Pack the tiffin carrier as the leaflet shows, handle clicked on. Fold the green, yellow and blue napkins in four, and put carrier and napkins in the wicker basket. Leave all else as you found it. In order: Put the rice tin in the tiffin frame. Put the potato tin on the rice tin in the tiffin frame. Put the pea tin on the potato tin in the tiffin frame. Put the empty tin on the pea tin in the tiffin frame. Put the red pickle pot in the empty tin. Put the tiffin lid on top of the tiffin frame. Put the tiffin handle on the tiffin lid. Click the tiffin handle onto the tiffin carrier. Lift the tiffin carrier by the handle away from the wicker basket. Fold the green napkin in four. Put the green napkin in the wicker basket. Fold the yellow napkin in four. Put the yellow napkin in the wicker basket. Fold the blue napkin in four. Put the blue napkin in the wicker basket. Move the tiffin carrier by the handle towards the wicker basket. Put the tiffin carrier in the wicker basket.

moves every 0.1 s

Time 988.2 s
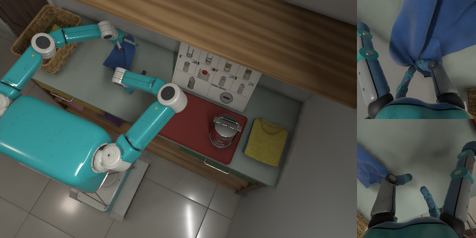C570 R440808413508596527470528409028t500479623i595500609m500521623r405500609e493732361 L422813490518590540462544419000t500506622i596500608m500492622r404500609e350749434

R486500516504498499500
R486501515504499499500
R485500515504499499500
R485500515503499499500
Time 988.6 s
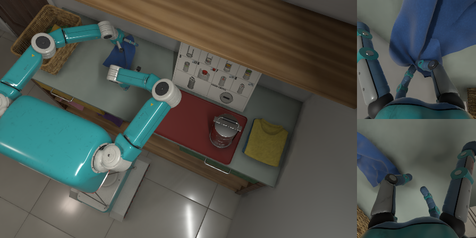C570 R434809421509594533473534410028t500479623i595500609m500521623r405500609e487734367 L422813490518590540462544419000t500506622i596500608m500492622r404500609e350749434

R485500516503499499500
R485501516504498499500
R485501516504498499500
R486501515503499499500
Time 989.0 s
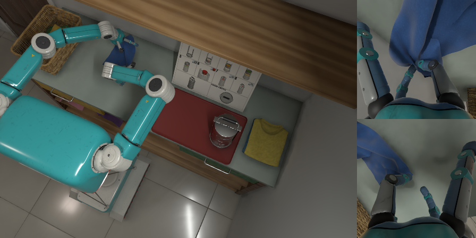C570 R428810428510592537475539411028t500479623i595500609m500521623r405500609e481736372 L422813490518590540462544419000t500506622i596500608m500492622r404500609e350749434

R486501515503499499500
R486502515503499499500
R486504515
R486506515
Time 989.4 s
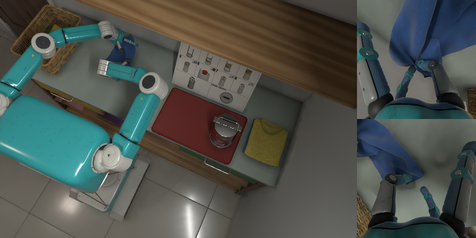C570 R422812435511591540477542412028t500479623i595500609m500521623r405500609e474739377 L422813490518590540462544419000t500506622i596500608m500492622r404500609e350749434

R486506515
R486506514
R486506514
R486507514e480507508
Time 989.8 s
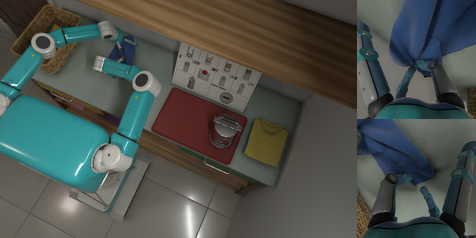C570 R416815442511591540477541412028t500479623i595500609m500521623r405500609e466743380 L422813490518590540462544419000t500506622i596500608m500492622r404500609e350749434

R488508513
R490509511
R493511508
R495510505
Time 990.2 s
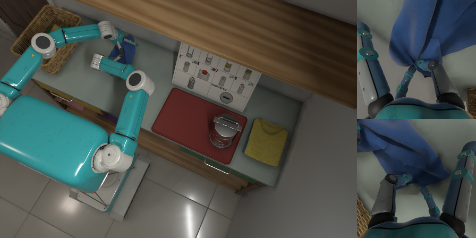C570 R412820447510591540477541412028t500479623i595500609m500521623r405500609e460747383 L422813490518590540462544419000t500506622i596500608m500492622r404500609e350749434

R497508502
R499506500
hold
hold
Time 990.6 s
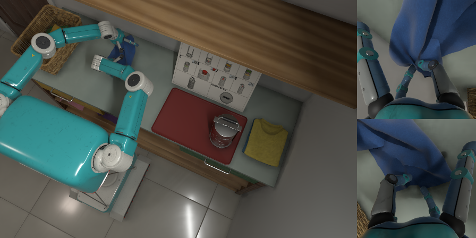C570 R411823448510591540477542412028t500479623i595500609m500521623r405500609e458749383 L422813490518590540462544419000t500506622i596500608m500492622r404500609e350749434

hold
R500500499
R500501500501500499500
R500503500
R500503500
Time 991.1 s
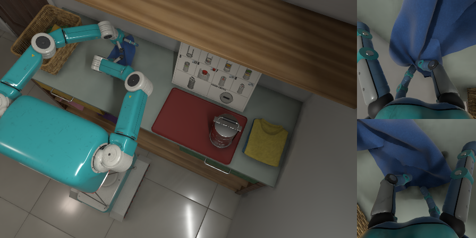C570 R411824448511591541477542412028t500479623i595500609m500521623r405500609e458749384 L422813490518590540462544419000t500506622i596500608m500492622r404500609e350749434

R501504500
R500504499
R500503499
R500501499
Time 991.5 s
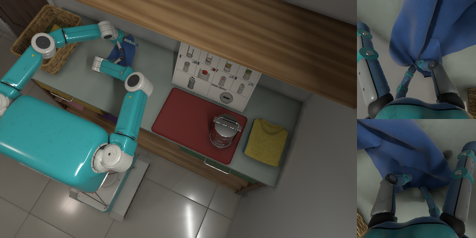C570 R412826449511591541477542412028t500479623i595500609m500521623r405500609e458751384 L422813490518590540462544419000t500506622i596500608m500492622r404500609e350749434

hold
hold
R499499499
Re505511498
Re508522497
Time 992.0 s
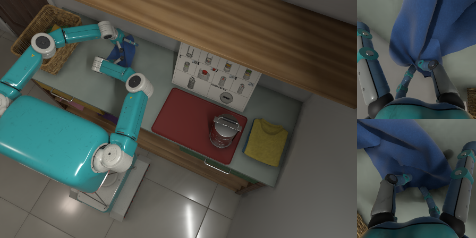C570 R412826448511591541477542412028t500479623i595500609m500520623r405500609e458753383 L422813490518590540462544419000t500506622i596500608m500492622r404500609e350749434

Re509527496
Re506528496
Re504529495
R499499500m500501501e501522496
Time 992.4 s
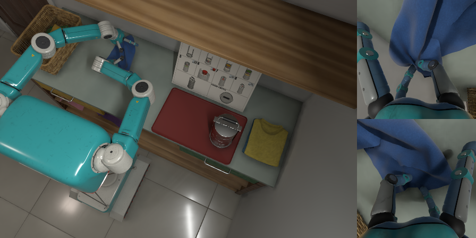C570 R412826449511591541477542412028t500479623i595500609m500520623r405500609e461765382 L422813490518590541462544419000t500506622i596500608m500492622r404500609e350749434

R498499500e499511498
R496499501
R494499502
R493499502
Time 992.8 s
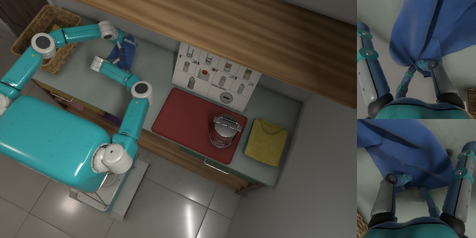C570 R410826449511591541477542412027t500479623i595500609m500520623r405500609e460767382 L422813490518590540462544419000t500506622i596500608m500492622r404500609e350749434

R492499502
R492498503
R492498503
R492499503m500502500
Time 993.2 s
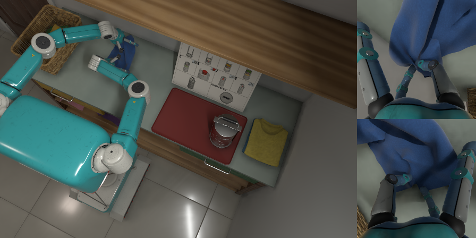C570 R407826451511591541477542412028t500479623i595500609m500520623r405500609e456767382 L422813490518590540462544419000t500506622i596500608m500492622r404500609e350749434

R492499503m500501500
R492499503
R492498502
R492498503
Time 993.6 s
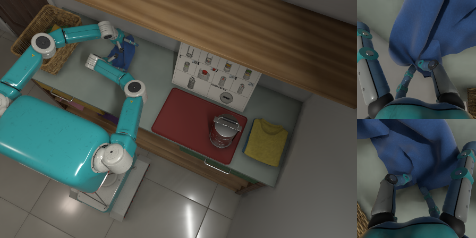C570 R404826452511591541477542412028t500479623i595500609m500521623r405500609e452767383 L422813490518590540462544419000t500506622i596500608m500492622r404500609e350749434

R493499503
R493499503
R493498503
R492498504
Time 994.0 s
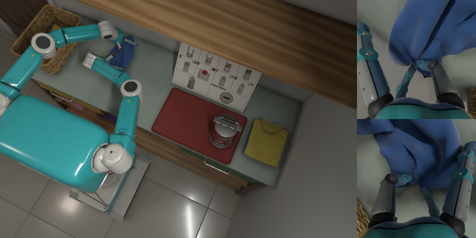C570 R400826454511591541477542412028t500479623i595500609m500521623r405500609e448767384 L422813490518590540462544419000t500506622i596500608m500492622r404500609e350749434

R492499504501500500500
R492499503
R492498503
R493498503
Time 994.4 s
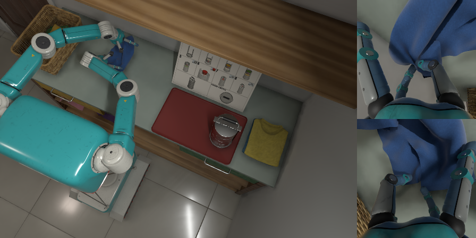C570 R397826456511590541477543413028t500479623i595500609m500521623r405500609e444767384 L422813490518590540462544419000t500506622i596500608m500492622r404500609e350749434

R493499503
R493499503
R493498503
R495498502
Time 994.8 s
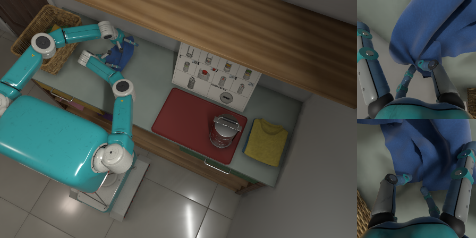C570 R394826458511590541477543413028t500479623i595500609m500521623r405500609e439767384 L422813490518590540462544419000t500506622i596500608m500492622r404500609e350749434

R497498501
R498499500
hold
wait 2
Rt500511501
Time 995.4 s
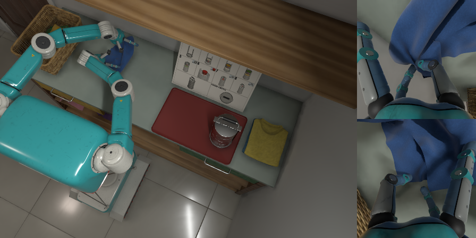C570 R394826458511590541477543413028t500479623i595500609m500521623r405500609e438767384 L422813490518590540462544419000t500506622i596500608m500492622r404500609e350749434

hold
Rt500511500
hold
hold
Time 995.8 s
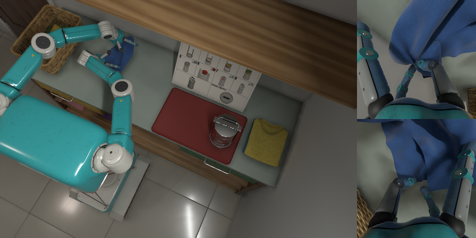C570 R394826458511590541477543413017t500491624i595500609m500521623r405500609e438767384 L422813490518590540462544419000t500506622i596500608m500492622r404500609e350749434

hold
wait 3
Rm500509500
hold
hold
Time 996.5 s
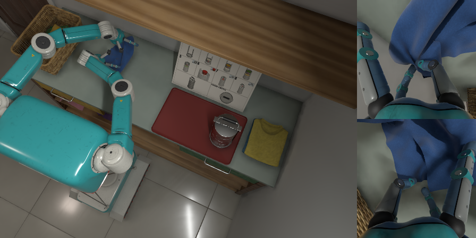C570 R394826458511590541477543413019t500491624i595500609m500525622r405500609e438767384 L422813490518590540462544419000t500506622i596500608m500492622r404500609e350749434

Rm500509500
R499499499m500510500
Rm500512501
Rm500515502
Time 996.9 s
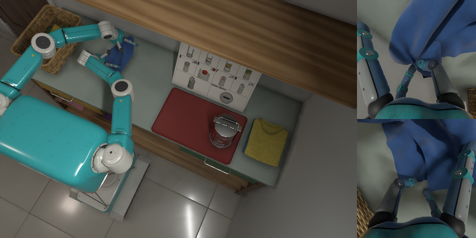C570 R394826458511590541477543413024t500491624i595500609m500529621r405500609e438767384 L422813490518590540462544419000t500506622i596500608m500492622r404500609e350749434

Rm500516502
Rm500516502
Rm500516502
Rm500516502
hold
R500500498
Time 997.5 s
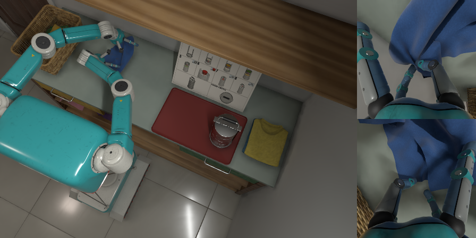C570 R394826458511590542477543413027t500491624i595500609m500532621r405500609e438767384 L422813490518590540462544419000t500506622i596500608m500492622r404500609e350749434

R501497497m500516502
R502494495499500500500
R506493493m500516501
R510492491m500515500
